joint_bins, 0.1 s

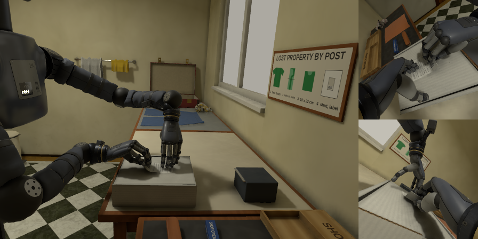R joints 34 17 -89 105 -57 -88 91, 491 19 100, 81 -1 -59, 59 -1 81, 0, tips 16 41 123, 21 53 125, 4 54 125, -12 53 120, -28 50 110. L joints 61 23 -62 77 81 -80 -38, 550 64 101, -12 16 -98, -10 98 17, 78, tips 15 0 124, 21 -94 126, 4 -93 125, -12 -94 121, -27 -93 108. Torso joints 680. Base. Camera 556 -754 442, 5 97 -23, 100 -4 5

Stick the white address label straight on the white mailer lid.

128 128 129 129 131 128 126 8 128 127 128 128 129 128 128 129 128 128 129 128 128 129 128 128 128 128 128 128 128 128 211 128 128 128 128 128 128 128 128 128 128 128 128 128 128 128 128 128 128 128
